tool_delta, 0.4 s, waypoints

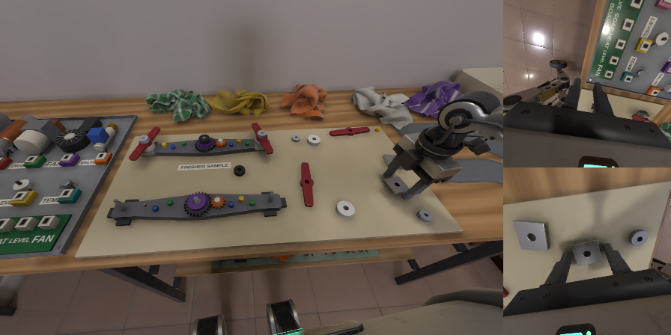R 377 401 290, 0 100 0, 18 0 -98, 62. L -467 256 107, 0 100 0, -7 0 100, 24. Base. Head -10 49. Camera 1270, 0 76 65, 100 0 0

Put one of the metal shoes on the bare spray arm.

R500500502500500500500 B500500500 E500500
